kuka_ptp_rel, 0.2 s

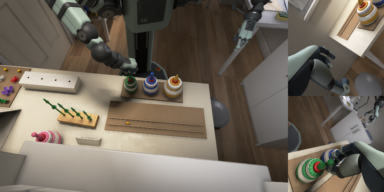R joints 153 41 18 119 9 -44 -102, 391 -172 908, 1 1 -100, -11 99 1, 9, tips 13 27 105, 20 50 106, 5 46 105, -8 36 47. L joints 145 89 71 121 83 -17 -82, 391 352 962, 0 0 -100, -86 50 0, 38, tips 13 -5 95, 13 -74 96, 5 -37 62, -8 -34 55. Torso joints 618. Base. Camera 817 -226 1478, -45 14 -88, 25 97 2

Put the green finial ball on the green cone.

R: PTP_REL {A1 -0.14, A2 0.02, A3 -0.09, A4 0.11, A5 -0.04, A6 0.22, A7 -0.13}
R: GRIP(0.0)
L: GRIP(38.5)
